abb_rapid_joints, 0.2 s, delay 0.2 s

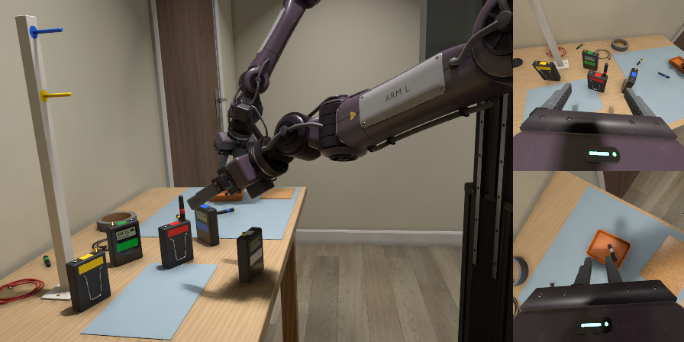R joints 47 72 -104 82 -16 -31 -18, 394 -550 876, 33 -39 -86, -90 -40 -16, 26. L joints 7 22 -70 91 23 -22 -157, 421 -79 937, 69 -50 -52, -59 -81 -1, 101. Torso joints 945. Base. Camera 400 689 1145, -7 -97 -22, -99 9 -6
T_ROB_R: MoveAbsJ [46.6,72.2,-103.6,82.2,-15.6,-31.2,-18.4], vmax, fine, tool0;
T_ROB_R: g_MoveTo 25.7;
T_ROB_L: MoveAbsJ [6.9,22.2,-70.0,90.9,22.6,-22.3,-157.2], vmax, fine, tool0;
T_ROB_L: g_MoveTo 100.6;
Set_torso [944.9];
Set_base [0.0,0.0,0.0];

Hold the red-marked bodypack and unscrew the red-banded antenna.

T_ROB_R: MoveAbsJ [47.1,71.0,-88.9,93.7,-40.0,-35.6,28.3], vmax, fine, tool0;
T_ROB_L: MoveAbsJ [13.8,20.4,-69.3,82.6,12.4,-11.8,-153.0], vmax, fine, tool0;
T_ROB_L: g_MoveTo 100.5;
Set_base [0.0,0.2,0.0];
